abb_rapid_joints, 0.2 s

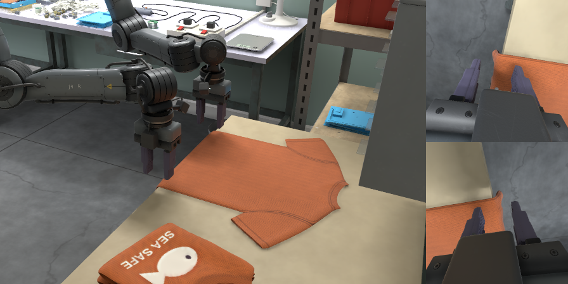R joints 19 3 -29 83 54 -103 64, 496 -151 788, 0 -1 -100, -100 0 0, 45. L joints 18 3 -29 84 51 -103 67, 492 146 789, 0 0 -100, 100 0 0, 51. Torso joints 440. Base. Camera 974 -955 1366, -35 81 -47, 91 41 4
T_ROB_R: MoveAbsJ [18.7,2.8,-29.0,82.7,54.1,-103.5,63.6], vmax, fine, tool0;
T_ROB_R: g_MoveTo 44.7;
T_ROB_L: MoveAbsJ [17.7,2.6,-28.6,84.0,50.5,-103.5,67.3], vmax, fine, tool0;
T_ROB_L: g_MoveTo 50.8;
Set_torso [440.2];
Set_base [0.0,0.0,0.0];

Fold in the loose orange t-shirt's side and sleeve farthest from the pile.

T_ROB_R: MoveAbsJ [19.2,4.3,-30.4,84.9,53.3,-106.0,63.4], vmax, fine, tool0;
T_ROB_L: MoveAbsJ [16.6,3.9,-29.9,87.3,51.6,-103.3,68.2], vmax, fine, tool0;
T_ROB_L: g_MoveTo 52.3;
